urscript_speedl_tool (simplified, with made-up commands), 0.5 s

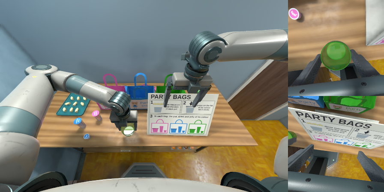R 171 373 274, 0 100 0, 100 0 0, 128. L -99 566 235, -1 100 0, 100 1 0, 83. Base. Head 0 49. Camera 659, 0 75 66, 100 0 0

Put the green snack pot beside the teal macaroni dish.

right: speedl(in_tool([0.000, -0.002, 0.000, 0.00, 0.00, 0.00]), a=5)
right: rq_move(0)
left: speedl(in_tool([0.037, -0.216, -0.075, 0.00, 0.00, 0.00]), a=5)
left: rq_move(101)
set_base([0.000, 0.000, 0.000])
set_head([0.00, 0.00])
